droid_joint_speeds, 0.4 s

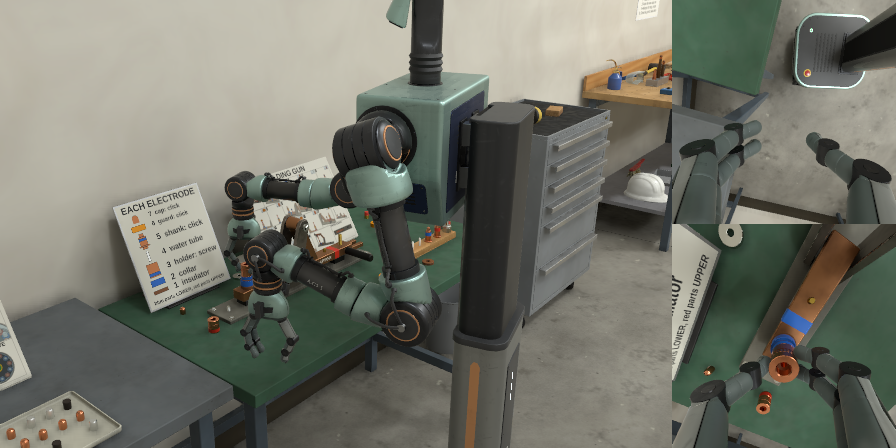R joints 40 -8 50 -6 -90 167, 610 -163 121, 0 1 -100, -95 -31 0, 21, tips 0 -21 145, 12 18 146, -12 16 146. L joints -21 -3 130 -3 -110 -3, 293 230 147, 0 0 -100, -100 1 0, 48, tips 0 33 145, 12 -32 146, -12 -32 146. Torso joints 825. Base. Camera -408 1339 940, 41 -84 -36, -90 -44 -1

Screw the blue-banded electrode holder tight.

[0.00, 0.00, 0.00, 0.00, 0.00, 0.00, 0.73, 0.000, -0.018, 0.003, 0.000, 0.021, 0.003, 0.000, 0.025, 0.001, 0.00, 0.00, 0.00, 0.00, 0.00, 0.00, 0.62, 0.000, 0.000, 0.000, 0.000, 0.000, 0.000, 0.000, 0.000, 0.000, 0.000, 0.000, 0.000, 0.000]
